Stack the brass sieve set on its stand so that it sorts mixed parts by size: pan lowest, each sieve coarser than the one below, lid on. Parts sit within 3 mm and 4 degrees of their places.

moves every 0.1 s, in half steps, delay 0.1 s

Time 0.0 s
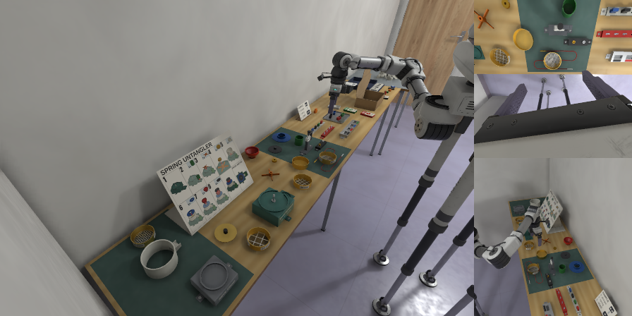C536 R618630528501600500545500589110e706588542

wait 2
B501503499
B502506498
B502508496
B503511495
B504514494
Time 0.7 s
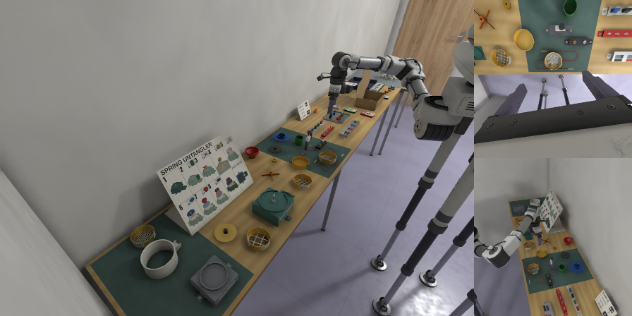C536 R617630527501600500545500589110e705588540

B505516494
B506518493
B506521491
B507524490
B508526489
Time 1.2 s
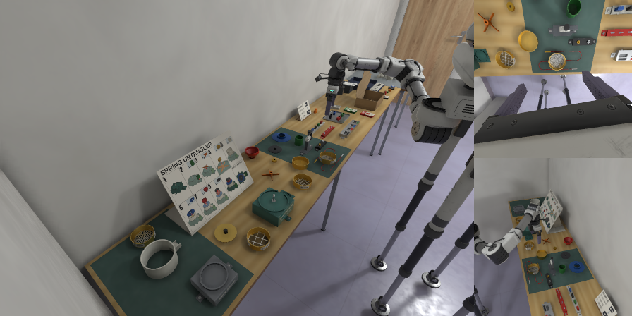C536 R613630524501600500548500588110e702588535

B509528489
B509530487
B510532486
B510534486
B511536486
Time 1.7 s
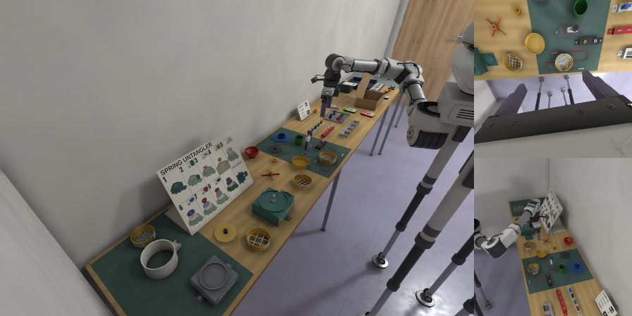C536 R606630518501600500552500586110e695588525

B512538484
B513540483
B513541483
B513542483
B513543482
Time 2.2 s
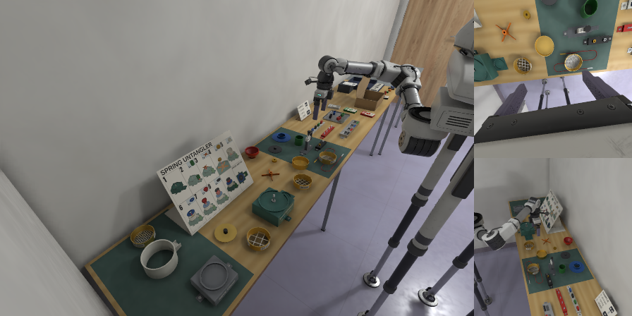C536 R596630511501600500557500582110e686588513

B513544481
B514545481
B514546481
B515547481
B515547481
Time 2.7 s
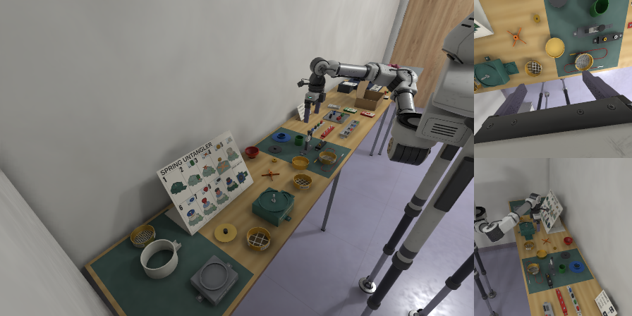C536 R585630504501600500562500578110e674588500

B515547480
B514547480
B515547480
B515547481
B515547481
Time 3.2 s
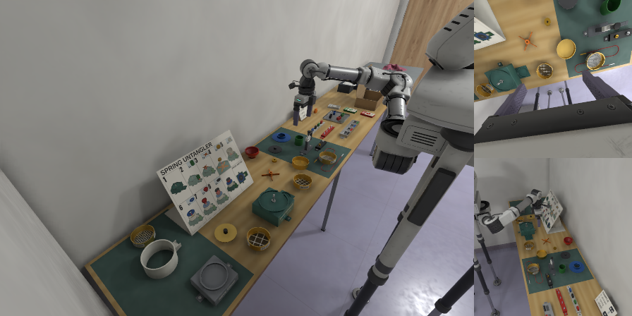C536 R572630497501600500568500574110e661588487

B514546481
B514546481
B514545481
B514544482
B513542482
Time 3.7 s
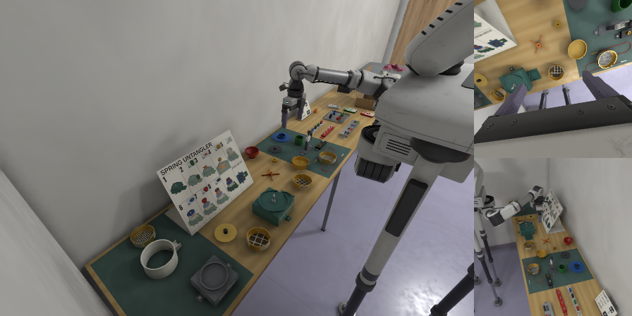C536 R559630492501600500573500569110e647588475

B512541483
B512539483
B512538484
B511537485
B511535486
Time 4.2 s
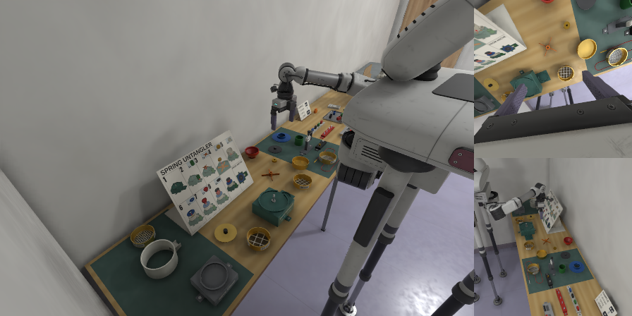C536 R547630488501600500577500564110e634588465

B510533487
B510531487
B509529488
B508526489
B507524490
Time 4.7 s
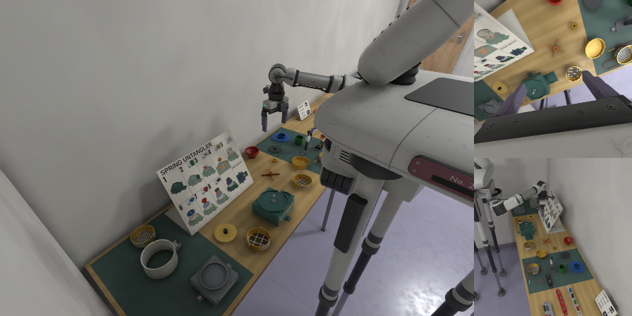C536 R538630485501600500580500560110e623588458

B506522491
B506519492
B505517493
B504514494
B503512495
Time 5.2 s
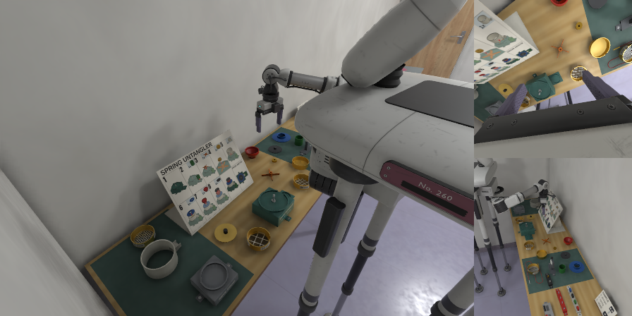C536 R532630483501600500581500558110e616588454

B503509496
B502506497
hold
hold
hold
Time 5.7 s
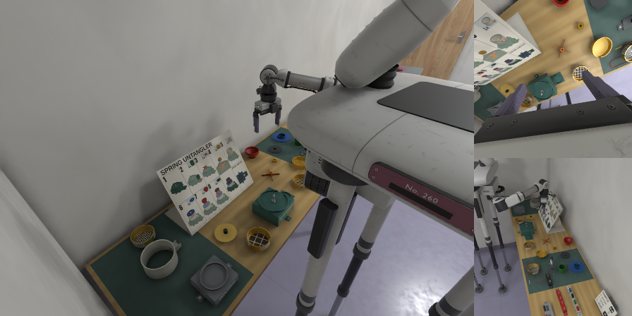C536 R530630483501600500582500557110e614588452

hold
hold
R513512506
R528526514500502500500
R544542524500510500500
R553552533500520500500
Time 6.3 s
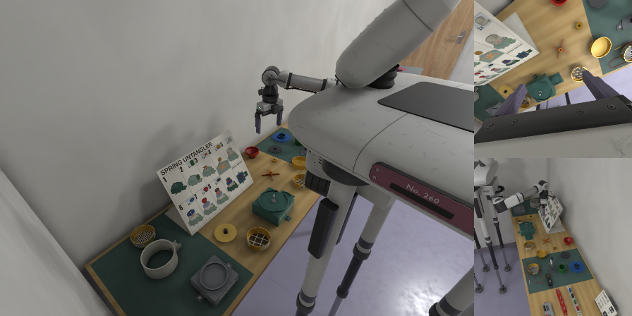C536 R533632484501600500582500557110e616590452

R564562538500526500500
R572568541500530500500
R576570542500534500500
R577572544502534500500
R577572544502532500500
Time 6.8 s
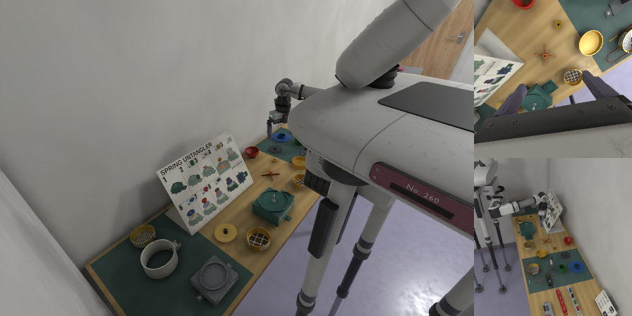C536 R550649494500600499593500536110e626599446

R576572542500532500500
R577570544500534500500
R574572543502534500500
R572576541502532500500
R568580537502532500500
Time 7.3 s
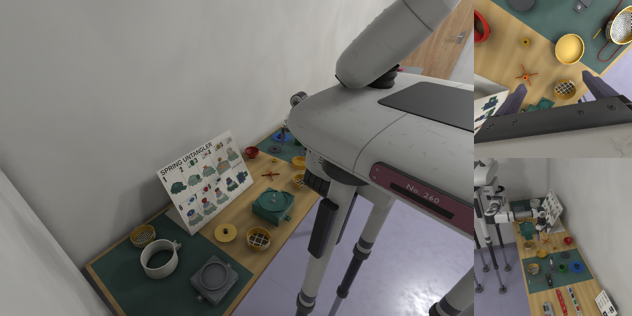C536 R570668505500600500600500506110e634608441

R553584531500530500500
R537582523500526500500
R524572513
R513560506502504500500
R504540503
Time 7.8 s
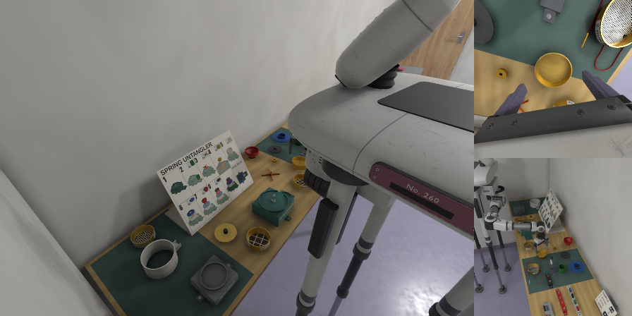C536 R582689512500600499599500483110e635619440

R502524502
R500512502
hold
hold
hold
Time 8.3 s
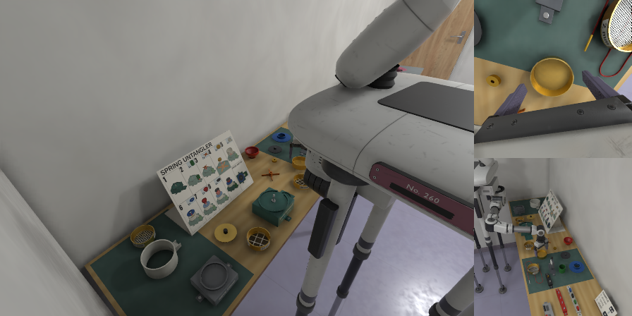C536 R583695513500600500598500483110e635622440

R500512498
R498524498
R496534499
R496536501
R498530500500502498500
R500518500
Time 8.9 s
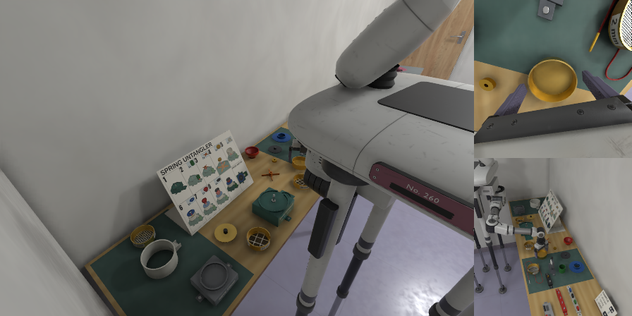C536 R583701513500600500599500483110e635625440

R500508500500500500500
R500504500
hold
hold
hold
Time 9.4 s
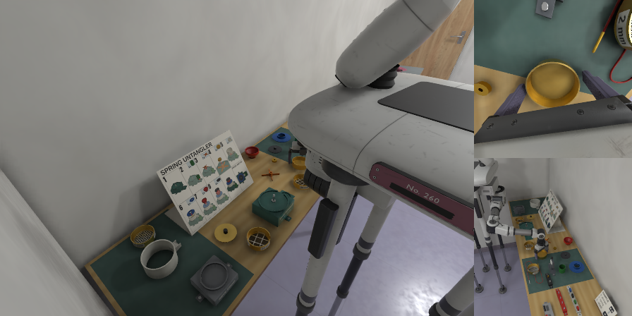C536 R582704513500600500598500482110e634626441

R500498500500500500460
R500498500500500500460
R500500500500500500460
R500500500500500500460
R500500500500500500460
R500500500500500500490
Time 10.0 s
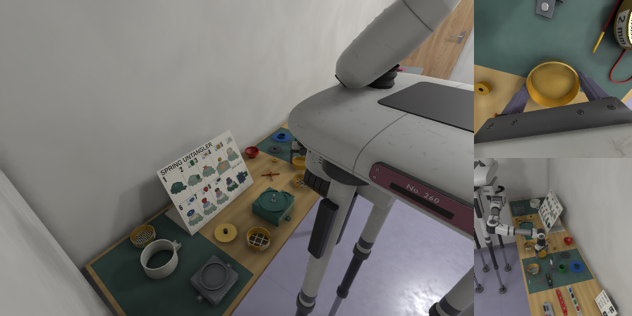C536 R582704513500600500598500482091e634626441

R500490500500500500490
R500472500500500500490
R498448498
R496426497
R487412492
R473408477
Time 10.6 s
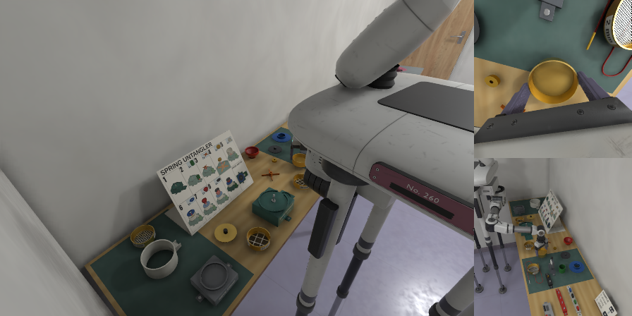C536 R582694512500600500598500482092e635621440

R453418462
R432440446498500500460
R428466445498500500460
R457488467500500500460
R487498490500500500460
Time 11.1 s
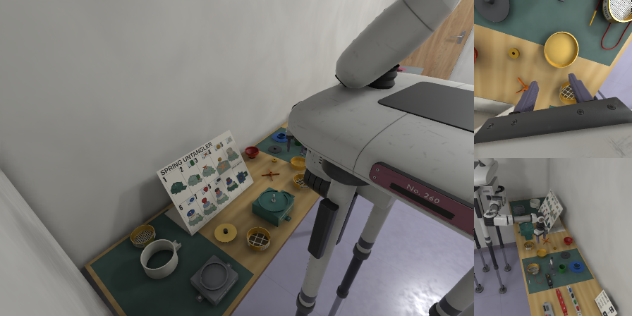C536 R569676502501600500598499482053e635611440

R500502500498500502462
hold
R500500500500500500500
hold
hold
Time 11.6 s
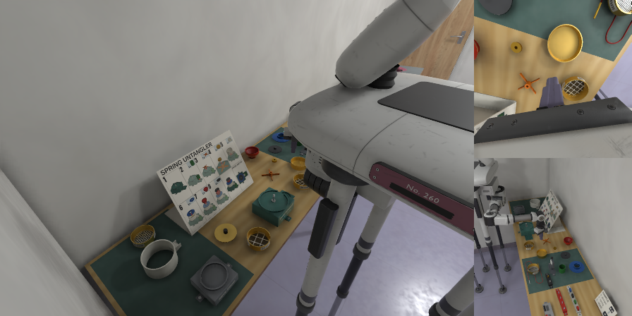C536 R567676501500600500598500482000e634610440

R511506511500500500540
R525514523500500500540
R541526533500500500540
R547538538500500500540
R545554536500500500540
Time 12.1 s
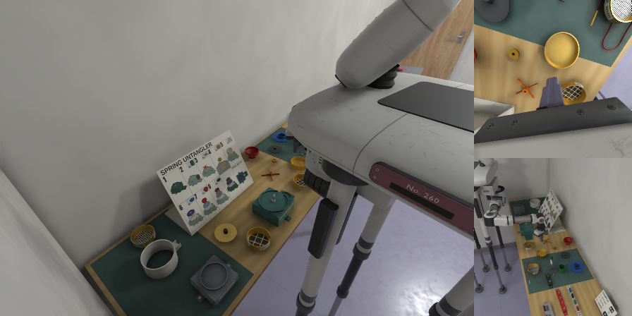C536 R572679505500600500598500482001e635612440

R536564529500500500540
R523562519500500500540
R511552511500500500540
R505538505502500500540
R502524502502500500536
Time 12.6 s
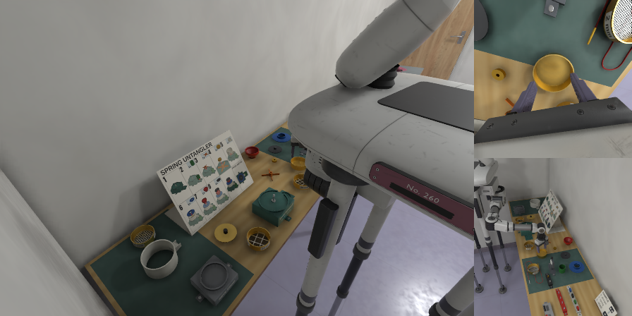C536 R580693511500600499598500482073e635620441

hold
R500502500
R500500500
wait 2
R500510500
R500520500
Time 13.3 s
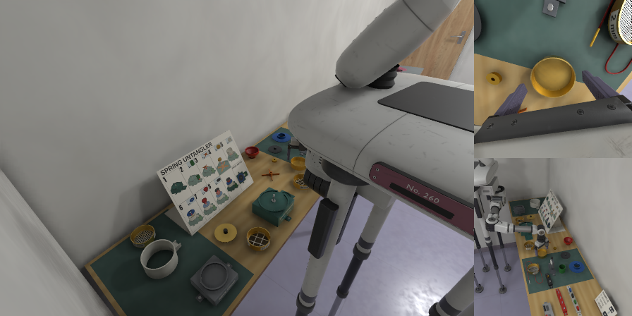C536 R580696512500600500598500482109e635621441

R500526500
R500528500
R500524498
R500514500
R500506500
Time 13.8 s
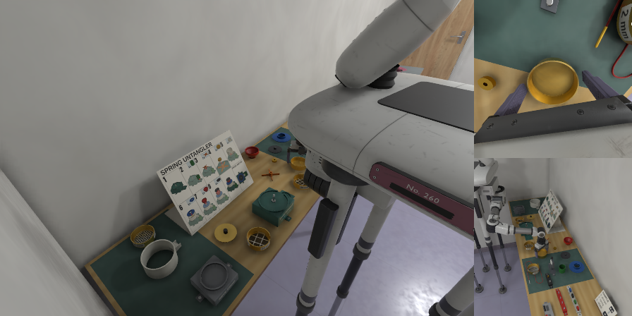C536 R580703511500600500598500482109e634625441

hold
hold
hold
R500500500498500500460
R500500500498500500460
R500500500500500500460
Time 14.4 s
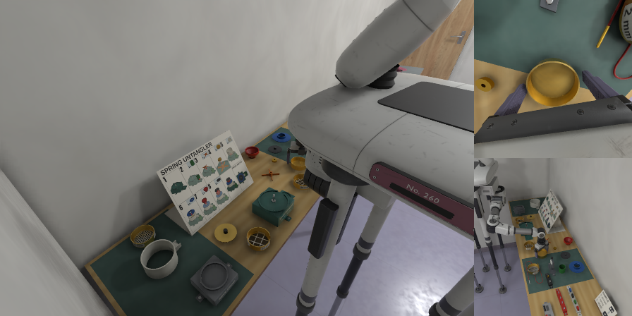C536 R580703511500600500598500482109e634625441

R500500500500500500460
R500500500500500500460
R500500500500500500490
R500490500500500500490
R500472500500500500490
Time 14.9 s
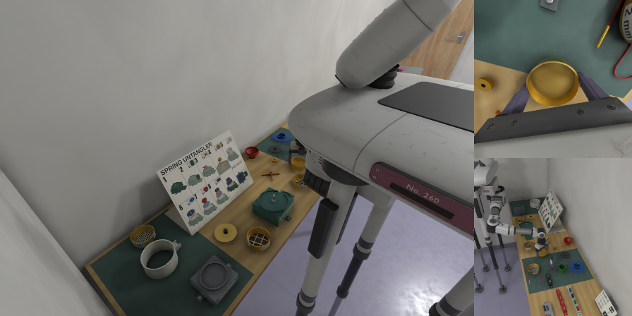C536 R580703511500600499598500482091e634625441

R498448500
R498426498
R487414490
R471408480e503460494
R451418462e498464498
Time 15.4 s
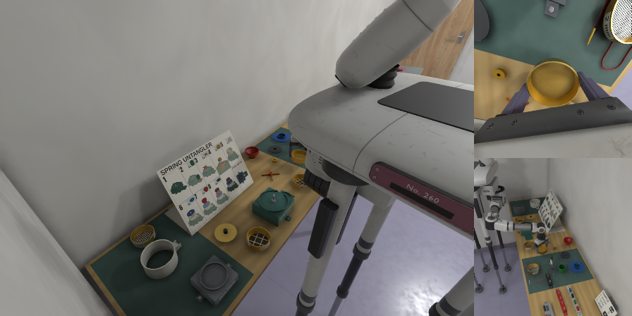C536 R579689511500600500598500482091e635617441

R434440446
R421464436
R414484433
R412496431
R412500431
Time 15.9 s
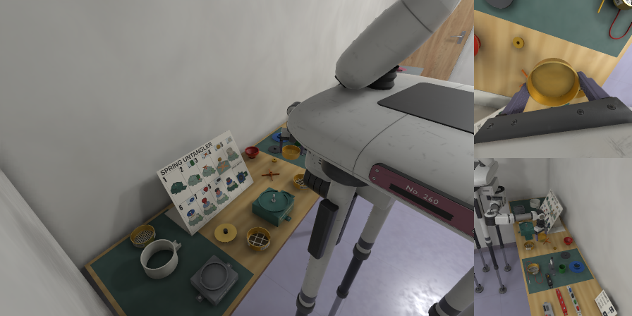C536 R562675497500600500598500482091e633610442

R412500431
R412500431
R412498431
R412498431
R412500429
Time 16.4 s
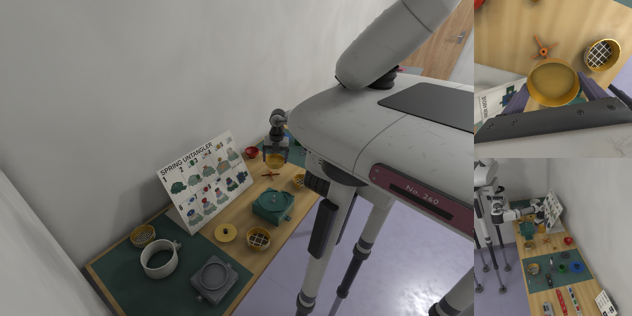C536 R539675479500600500598499482091e624608450

R414500429
R416498427
R417498424
R421500420e417504545
R424500417e415504542
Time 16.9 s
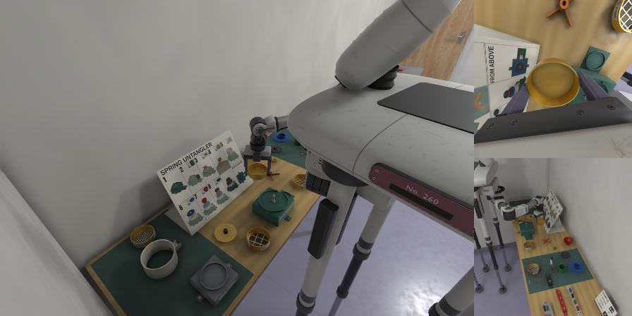C536 R517675460500600500598500482091e606605463

R426498417
R428498413
R432498410
R437500407498500502500
R443500405
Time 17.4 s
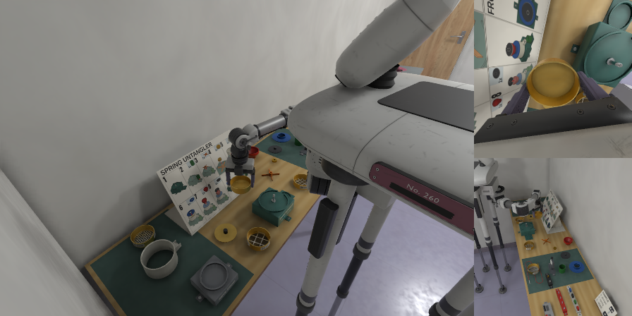C536 R497675437501600500598499482091e580605472

R447498402
R452498397
R458498395
R466498394
R472498393
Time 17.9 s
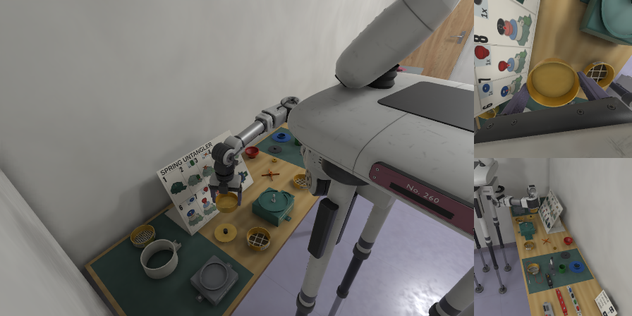C536 R484675411500600500598500482091e550603472

R476500392
R479500390
R481498390
R481498390
R482502395
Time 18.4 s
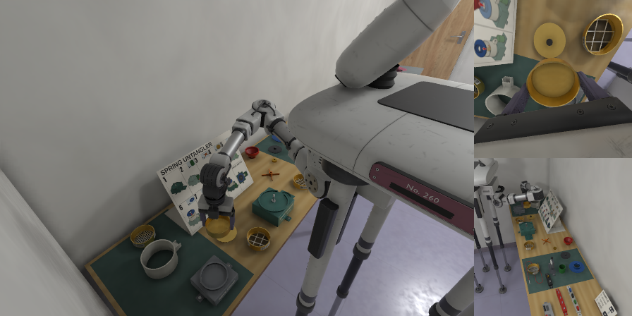C536 R478675383500600500598500482091e520602461

R483506405
R486510423498500500500
R490516443
R493518463
R496518482
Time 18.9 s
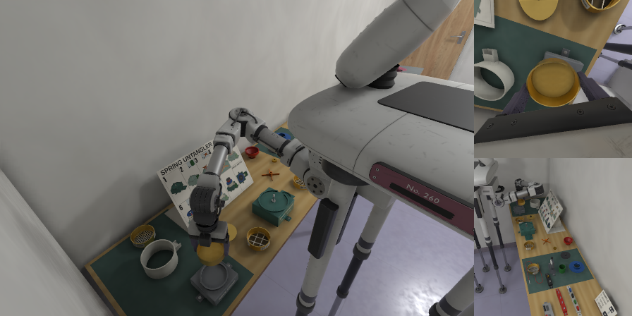C536 R474677360500600500598500482091e500603446

R499512494
R500508498
R500504500
R500502500
hold
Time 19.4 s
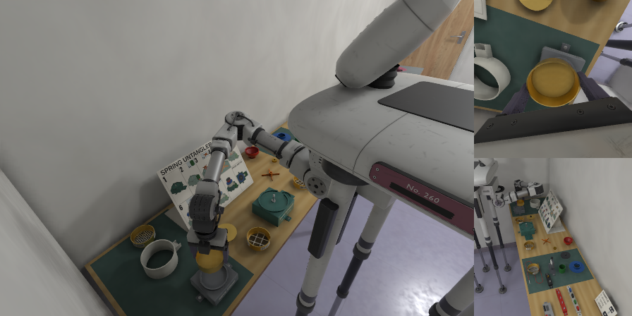C536 R473681358500600500598500482091e497604444

hold
R503506492
R506512483
R507520479
R508526481
R506530487
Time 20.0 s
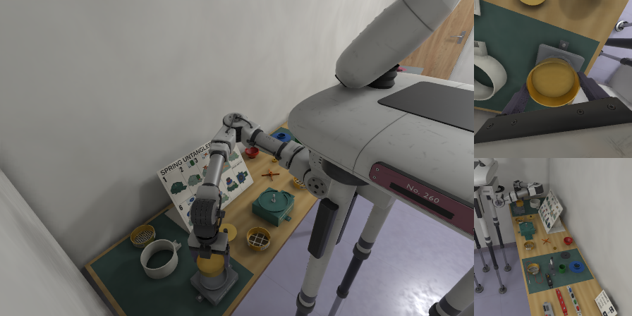C536 R474683355499600500598500482091e495606441

R503532494
R500530498
R500526498
R500522500
R500518500
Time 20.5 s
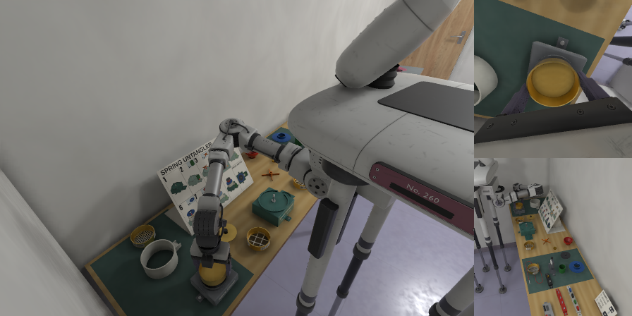C536 R475691353500600499598500482091e493610439

R500514500
R500514502
R500510502
hold
hold
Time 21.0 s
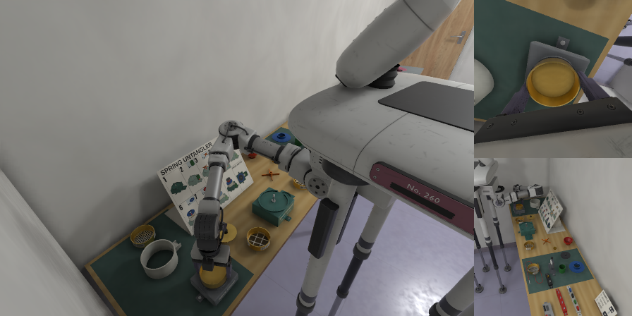C536 R475694353500600499598500482091e492612439

R500508502502500500519
hold
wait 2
R500504500500500500500
hold
R500488500
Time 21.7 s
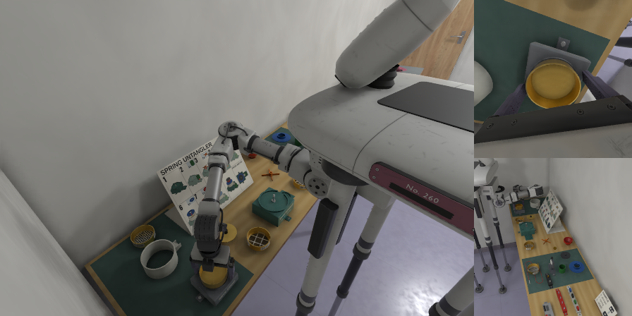C536 R475695353500600500598500482110e492612439

R500470500e505492505
R501448506
R504432518
R508438543
R513462579500502500500
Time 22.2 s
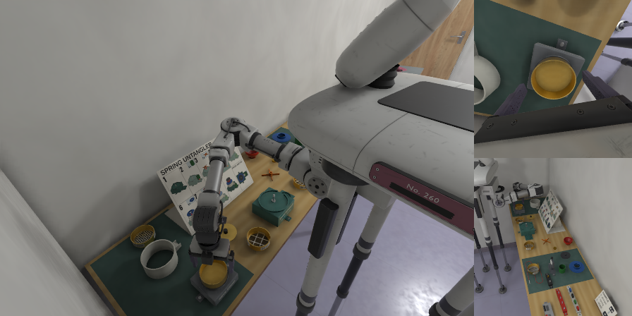C536 R475686355500600500598500482110e495608441

R516484605500506500500
R519494614500506500500
R519498614500506500500
R519500614502506500500
R521502614
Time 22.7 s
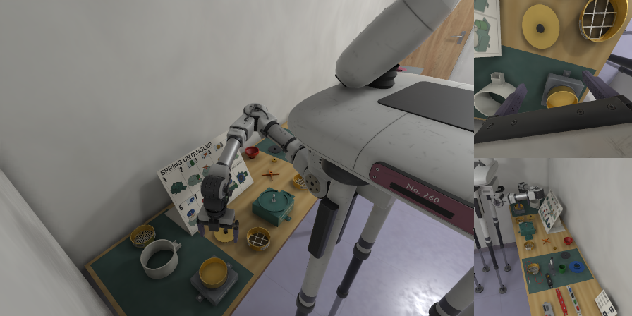C536 R479680380500600499598500478110e518604461

R521502614502504500500
R523500614500506500500
R525500614500506498500
R531500613502506498500
R539502610502506500500
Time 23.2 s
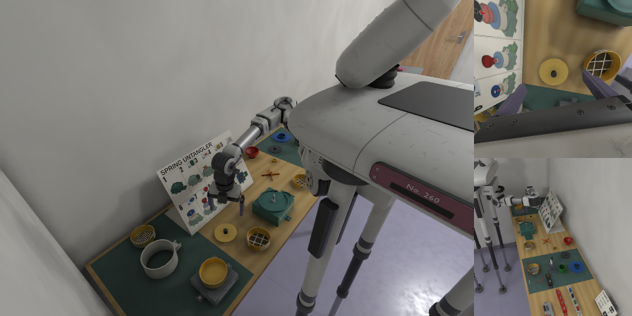C536 R485680410500600499597500474110e549603472

R547500607502506500500
R554500602500506500500
R560500599500506500500
R565500594502506500500
R571500591502506500500
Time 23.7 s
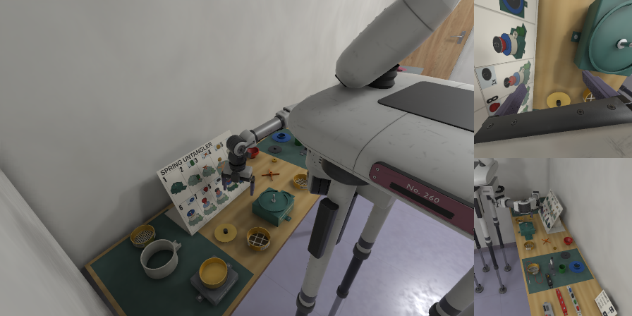C536 R498680437500600499595500469110e580603472

R576500587
R582502582500506498500
R585502577500506498500e593508457
R589500575502506500500
R590500573502506500500
